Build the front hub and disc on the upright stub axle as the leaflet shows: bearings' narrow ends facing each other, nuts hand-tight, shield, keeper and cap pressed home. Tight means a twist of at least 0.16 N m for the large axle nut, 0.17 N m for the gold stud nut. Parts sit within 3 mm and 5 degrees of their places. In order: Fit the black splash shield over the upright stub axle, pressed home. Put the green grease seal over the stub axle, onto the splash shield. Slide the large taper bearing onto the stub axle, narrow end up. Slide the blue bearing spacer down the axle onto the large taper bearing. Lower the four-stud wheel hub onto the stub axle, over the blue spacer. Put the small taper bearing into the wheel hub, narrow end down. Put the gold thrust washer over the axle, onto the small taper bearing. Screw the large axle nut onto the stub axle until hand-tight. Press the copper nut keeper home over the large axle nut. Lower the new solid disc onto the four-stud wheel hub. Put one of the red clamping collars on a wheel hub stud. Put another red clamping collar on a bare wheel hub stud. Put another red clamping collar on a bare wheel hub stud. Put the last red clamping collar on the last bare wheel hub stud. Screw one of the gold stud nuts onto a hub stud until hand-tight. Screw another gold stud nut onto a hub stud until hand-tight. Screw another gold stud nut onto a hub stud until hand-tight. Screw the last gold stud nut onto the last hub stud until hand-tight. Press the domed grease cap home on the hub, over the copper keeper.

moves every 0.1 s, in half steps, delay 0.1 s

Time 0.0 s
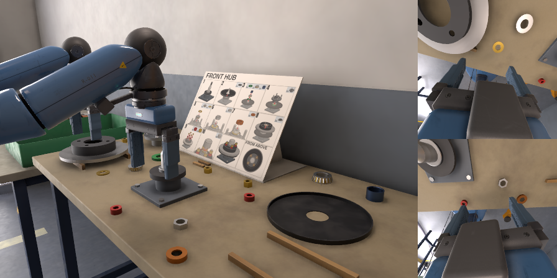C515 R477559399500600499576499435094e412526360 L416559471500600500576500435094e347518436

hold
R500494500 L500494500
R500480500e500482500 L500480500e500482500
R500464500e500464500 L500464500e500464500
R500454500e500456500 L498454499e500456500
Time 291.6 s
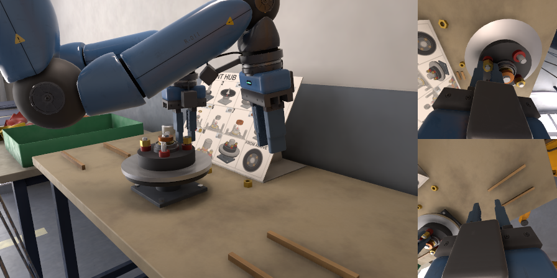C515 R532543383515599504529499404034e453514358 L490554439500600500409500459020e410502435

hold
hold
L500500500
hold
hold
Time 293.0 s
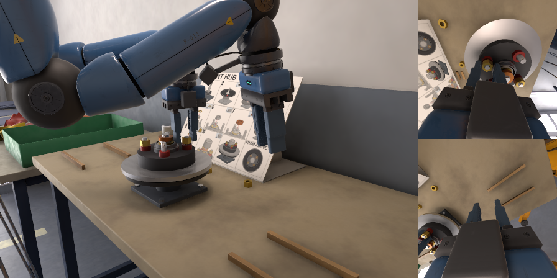C515 R532543383515599504529500404034e452514359 L490554439500600500409500459030e410502435

L502496490498500499500
L503494488
L502494490
L502496495
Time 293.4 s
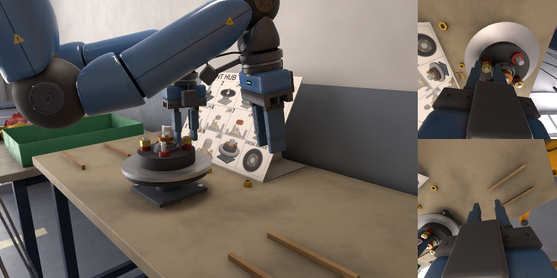C515 R532543383515599504529500404034e452514359 L490554437500600499409500459030e411502434

hold
L500500500
hold
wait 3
L496498498
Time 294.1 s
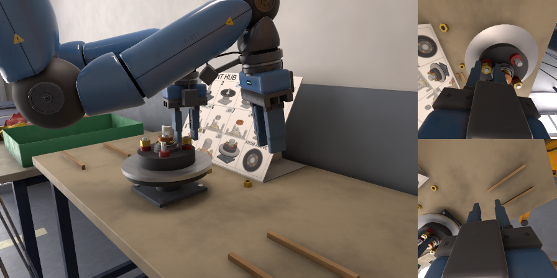C515 R532543383515599504529500404034e452514358 L491553436500600499409500459030e411501434

hold
hold
L498500499
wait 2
L501500503
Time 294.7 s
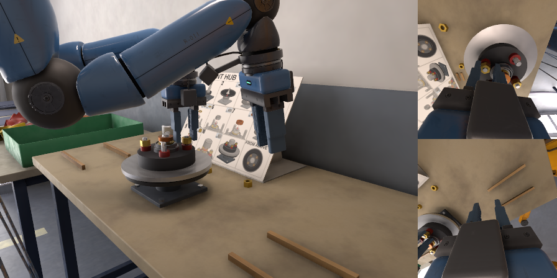C515 R532543383515599504529500404034e452514358 L490553436500600499409500459030e410502434

hold
L502502505502500501500
L502502505502500501470
hold
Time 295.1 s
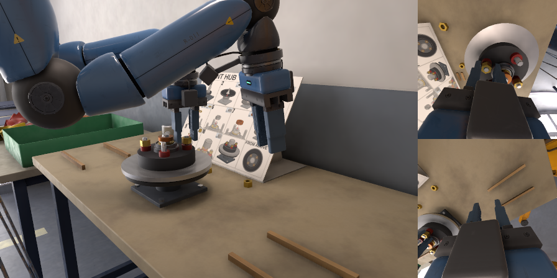C515 R532543383515599504529500404034e452514358 L490554437500600500409500459030e411501434

L500500500
hold
hold
hold
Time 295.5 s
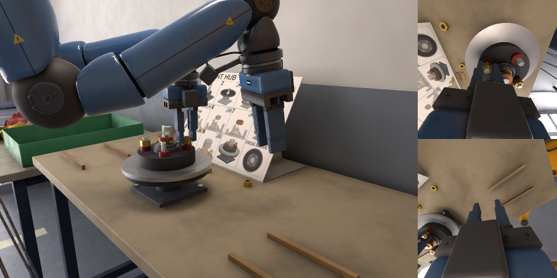C515 R532543383515599504529500404034e452514358 L491554437500600500409500459020e411501434

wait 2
L498500499500538500500
L498500499500576500500
L498500499500588500500
L498500499500590500500
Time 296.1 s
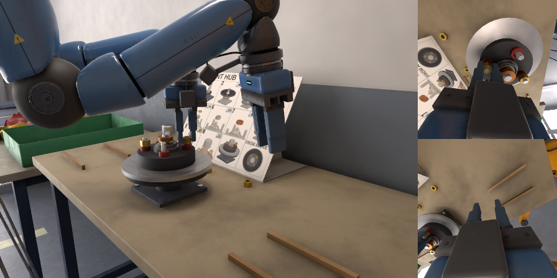C515 R532543383515599504529500404034e453514359 L491554437500600500401500486020e411501434

L498500499500590500500
L498500499500590500500
L498500499498590499500
L498500499498590499500
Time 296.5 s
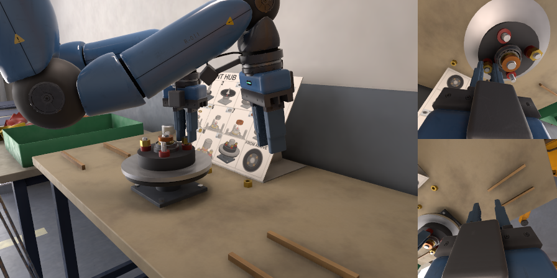C515 R532543383515599504529500404034e453514359 L491554437500600500419500559020e411501434

L498500499500590500500
L498500499500582500510
L498498499500552500500
hold
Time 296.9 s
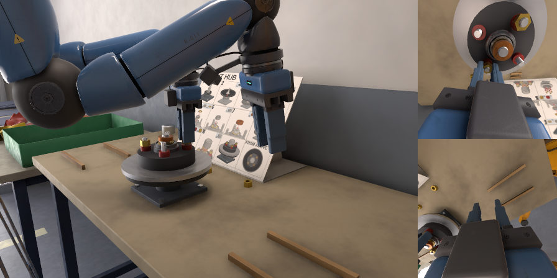C515 R532543383515599504529500404034e452514358 L491554437500600500465500594020e411501434

hold
hold
hold
hold
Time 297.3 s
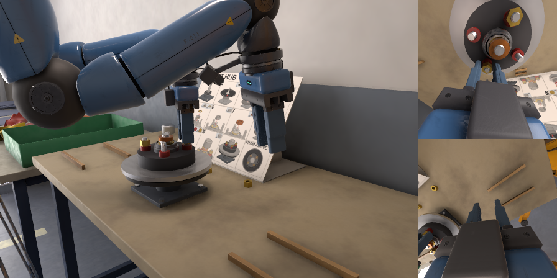C515 R532543383515599504529500404034e452514359 L490554437500600500473500596030e410502434

hold
hold
hold
L502500501500492500500
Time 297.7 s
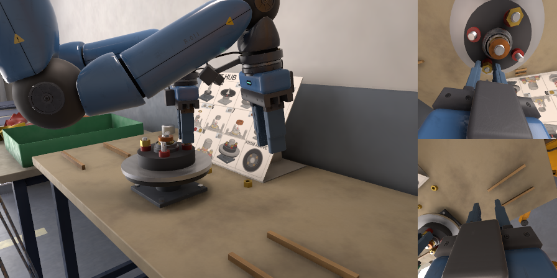C515 R532543383515599504529500404034e452514359 L491554437500600500472500596030e410502434

L502500501500456500500
L500498500500416500500
L500498500500398500500
L500500500500396500500
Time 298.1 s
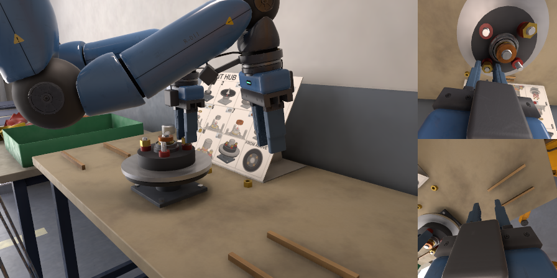C515 R532543383515599504529500404034e452514358 L491554437500600500434500576030e411501434

L500500500500396500500
L498500499500394500500
L498500499500394500500
L498500499500394500500
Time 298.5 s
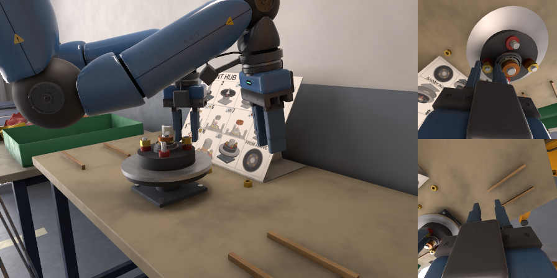C515 R532543383515599504529500404034e452514358 L491554437500600500400500505030e411501434

L500498500500396500500
L500500500500396500500
L500500500500394500500
L499500502500394500500
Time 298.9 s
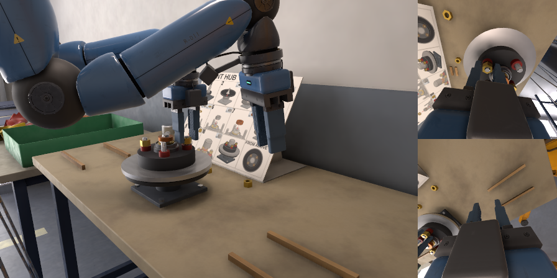C515 R532543383515599504529500404034e452514358 L491554437500600500434500424030e411501434

L499498502500396500500
L498498499500396500500
L499500497500394500500
L500500500500394500500
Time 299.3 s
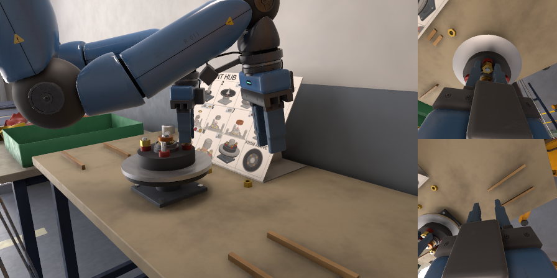C515 R532543383515599504529500404034e452514358 L491554437500600500499500400030e411501435

L500500500500396500500
L500500500500394500500
L500500500500394500500
L500498500500396500500
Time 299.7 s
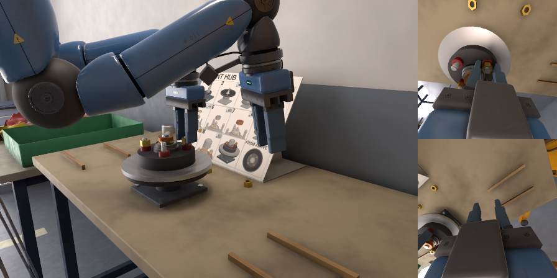C515 R532543383515599504529500404034e452514358 L491554437500600500578500438030e411501435

L500498500500396500500
L500500500500394500500
L498500499500394500500
L498500499500394500500
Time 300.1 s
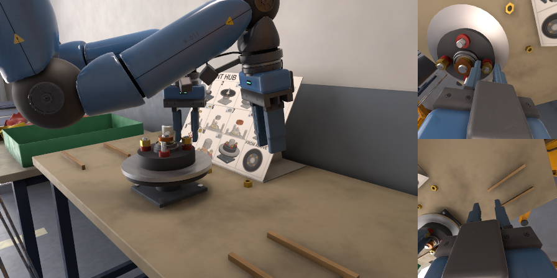C515 R532543383515599504529500404034e452514358 L491554437500600500599500513030e411501435

L500500500500396500500
L500498500500402500500
L500498500500438500500
hold
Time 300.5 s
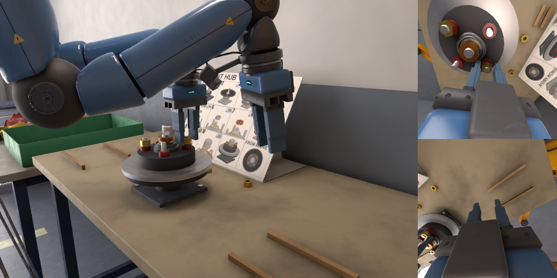C515 R532543383515599504529500404034e452514358 L491554437500600499572500570030e411501435

hold
L500500500500500500470
hold
hold
hold
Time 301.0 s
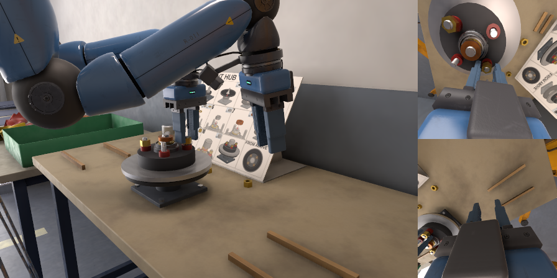C515 R532543383515599504529500404034e452514358 L491554437500600499569501572021e411501435

hold
hold
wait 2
L500498500501546498500
L500498500501590498500
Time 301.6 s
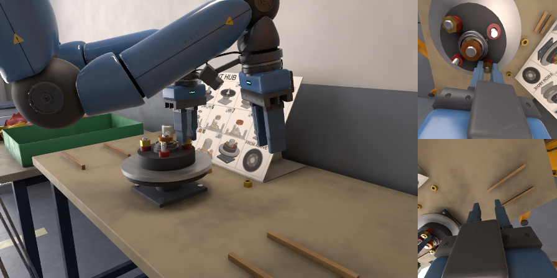C515 R532543383515599504529500404034e452514358 L491554437500600500579500562020e411501435

L500498500500604500500
L500498500500604500500
L500498500500604500500
L500498500500606500500
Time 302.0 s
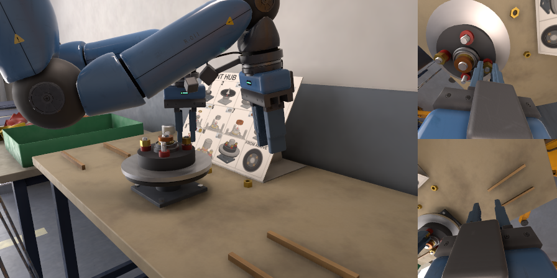C515 R532543383515599504529500404034e453514359 L491554437500600500599500487020e411501434

L500498500500606500500
L500498500500606500500
L500498500500606500500
L500498500500606500500
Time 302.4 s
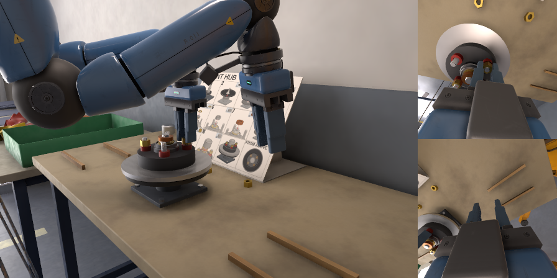C515 R532543383515599504529500404034e453514359 L491554437500600500567500425020e411501434

L500498500500604500500
L500498500500604500500
L500498500500606500500
L500498500500606500500
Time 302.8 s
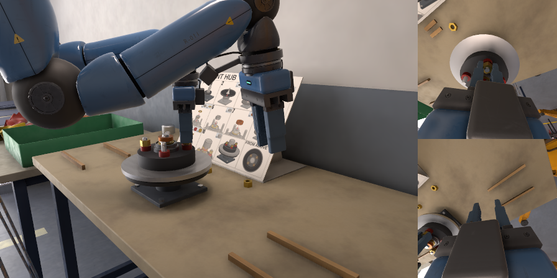C515 R532543383515599504529500404034e452514358 L491554437500600500482500402020e411501434

L500498500500604500500
L500498500500606500500
L500498500500606500500
L500498500500606500500
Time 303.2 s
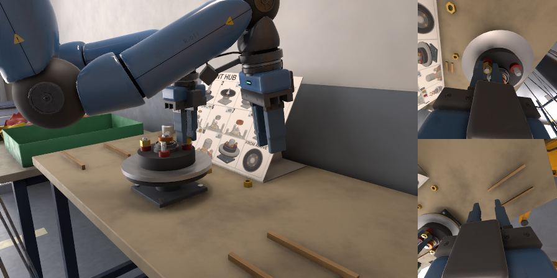C515 R532543383515599504529500404034e452514358 L491554437500600500417500444020e411501434

L500498500500606500500
L500498500500604500500
L500498500500604500500
L500496500500606500500
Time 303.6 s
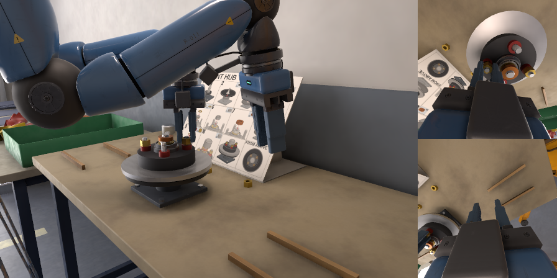C515 R532543383515599504529500404034e452514358 L491554437500600500402500521020e411502434

L500496500500606500500
L500496500500606500500
L500496500500604500500
L500496500500598500510
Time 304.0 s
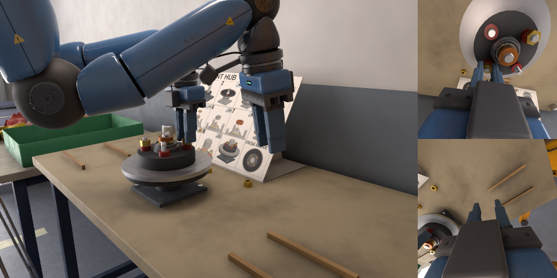C515 R532543383515599504529500404034e452514358 L491554437500600500448500585020e410502434

L500496500500560500500
L500496500500520500500
hold
hold
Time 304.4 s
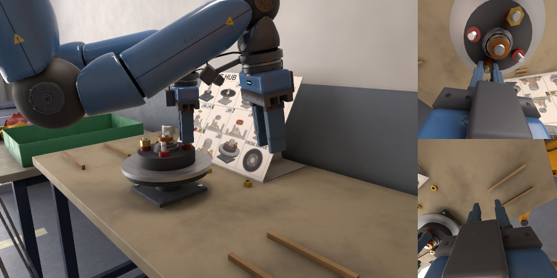C515 R532543383515599504529500404034e453514359 L491554437501600500473500596030e411501435

hold
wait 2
L500500500500456500500
L500500500500410500500
L500500500500396500500
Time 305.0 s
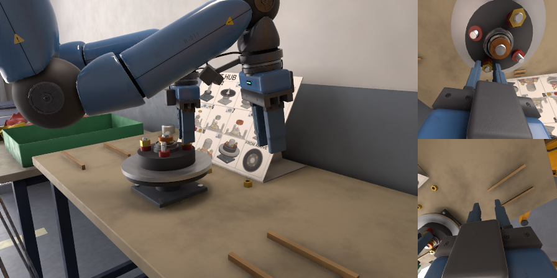C515 R532543383515599504529500404034e452514359 L491554437501600500451500587030e411501435

L498500499500396500500
L498500499500394500500
L500500500500394500500
L500498500500396500500
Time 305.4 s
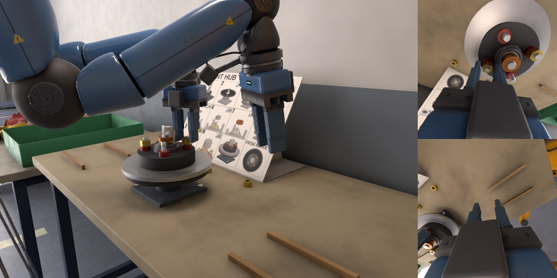C515 R532543383515599504529500404034e452514359 L491554437501600500403501525030e411501434

L500498500500396500500
L500500500500394500500
L500500500500394500500
L500500500500396500500
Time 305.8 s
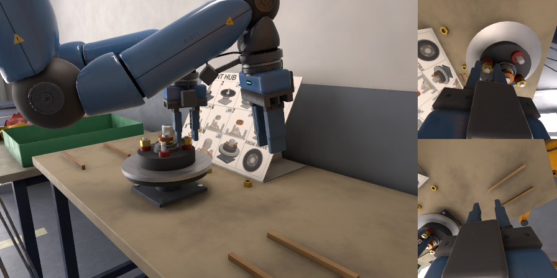C515 R532543383515599504529500404034e452514358 L491554437500600500415501447030e411501434

L499500502500396500500
L499498502500394500500
L498498499500394500500
L498500499500396500500
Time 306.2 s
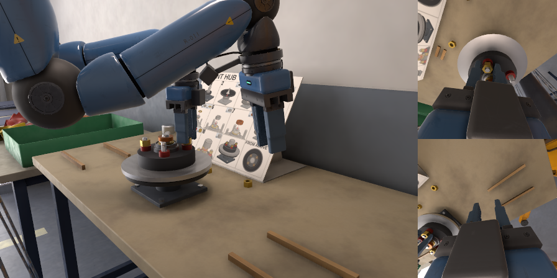C515 R532543383515599504529500404034e452514358 L491554437500600501479501402030e411501434

L500500500500394500500
L500500500498394499500
L500498500498396499500
L498500499500396500500
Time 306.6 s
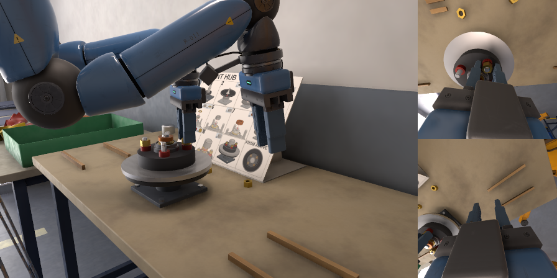C515 R532543383515599504529500404034e452514358 L491554437500600500547500412030e411501434

L500500500500394500500
L500500500500394500500
L500498500500396500500
L498498499500396500500
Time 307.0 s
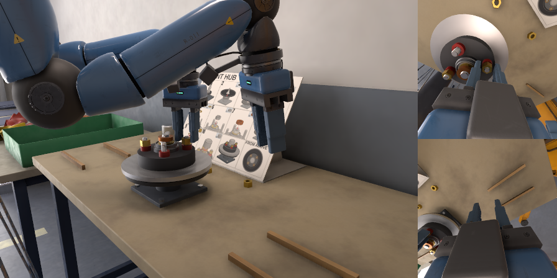C515 R532543383515599504529500404034e452514358 L491554437500600500596500473030e411501435

L498500499500394500500
L500500500500394500500
L500500500500402500500
L500498500500440500500
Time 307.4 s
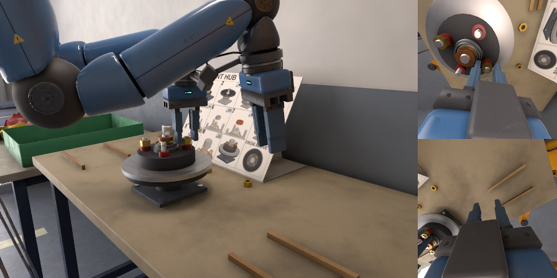C515 R532543383515599504529500404034e452514358 L491554437500600500586500551030e411501435

L500500500500480500500
hold
L500500500500500500470
hold
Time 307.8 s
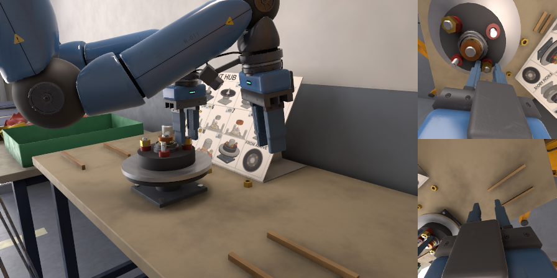C515 R532543383515599504529500404034e452514358 L491554437500600500569500572030e411501435

hold
hold
hold
L500498500
hold
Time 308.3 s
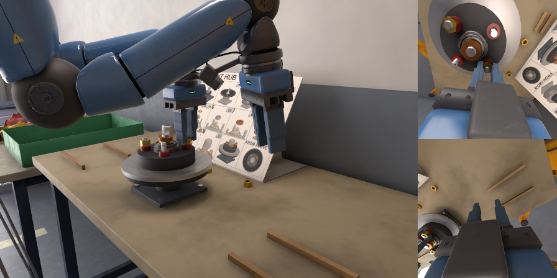C515 R532543383515599504529500404034e452514358 L491554437500600500569500572020e411501435

hold
hold
L500498500500544500500
L500498500500590500500
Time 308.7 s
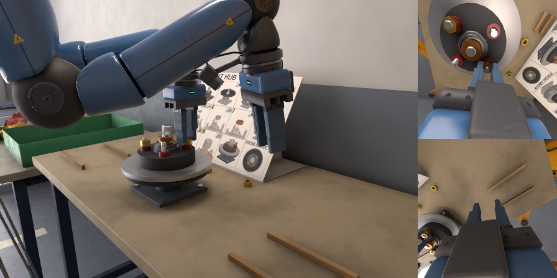C515 R532543383515599504529500404034e452514358 L491554437500600500579500562020e411501435

L500498500500604500500
L500498500500604500500
L500498500500606500500
L500498500500606500500
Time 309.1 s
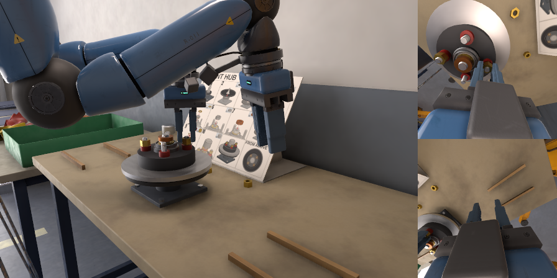C515 R532543383515599504529500404034e453514359 L491554437500600500600500497020e411501434

L500498500500606500500
L500498500500606500500
L500498500500604500500
L500498500500604500500
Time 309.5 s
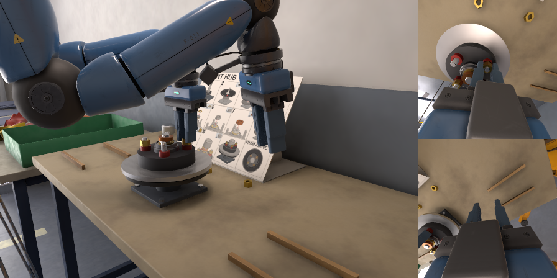C515 R532543383515599504529500404034e453514359 L491554437500600500567500426020e411501434

L500498500500606500500
L500498500500606500500
L500498500500604500500
L500498500500606500500
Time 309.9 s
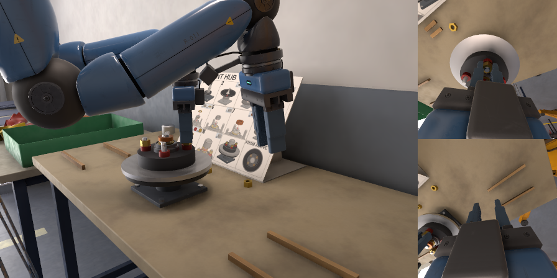C515 R532543383515599504529500404034e452514358 L491554437500600500493500400020e411501434

L500498500500606500500
L500498500499604502500
L500498500500604500500
L500498500500606500500
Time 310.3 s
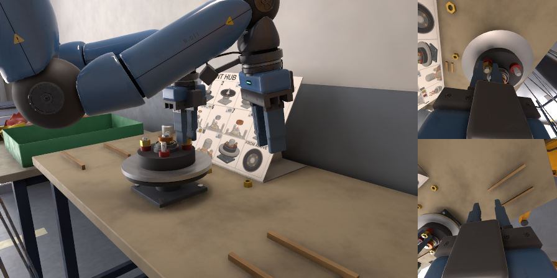C515 R532543383515599504529500404034e452514358 L491554437500600500417500444020e411501434

L500498500500606500500
L500498500500606500500
L500498500500606500500
L500496500500606500500
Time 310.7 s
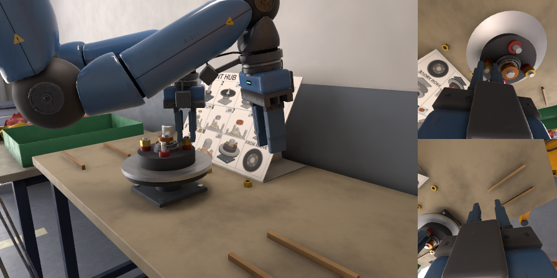C515 R532543383515599504529500404034e452514358 L491554437500600500402500522020e411501434

L500496500500604500500
L500496500500604500500
L500496500500606500500
L500496500500598500510
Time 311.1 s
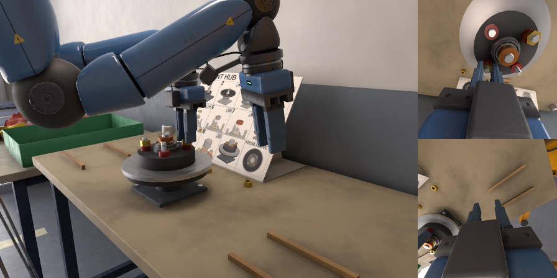C515 R532543383515599504529500404034e452514358 L491554437500600500448500585020e411502434

L500496500500560500500
L500496500500522500500
hold
hold
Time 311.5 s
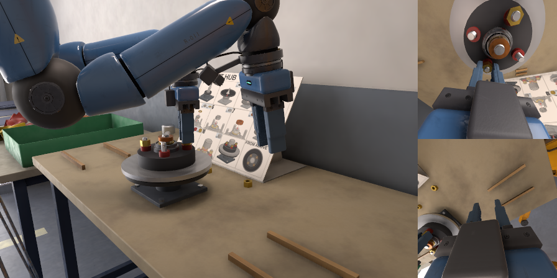C515 R532543383515599504529500404034e453514359 L491554437501600500473500596029e411501434

hold
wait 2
L500500500500454500500
L500500500500406500500
L500500500500392500500
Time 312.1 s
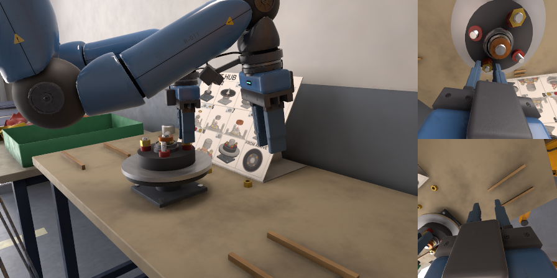C515 R532543383515599504529500404034e452514359 L491554437500600500450500587030e411501435

L498500499500392500500
L498500499500390500500
L500500500500390500500
L500498500500390500500
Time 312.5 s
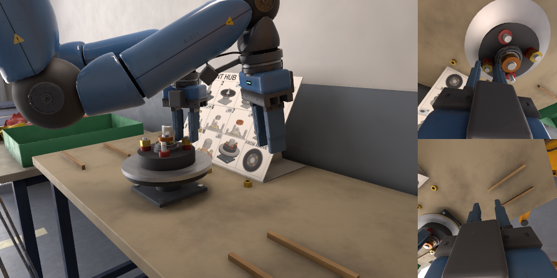C515 R532543383515599504529500404034e452514359 L491554437500600500402500521030e411501434

L500498500500390500500
L500500500500390500500
L500500500500390500500
L500498500500392500500
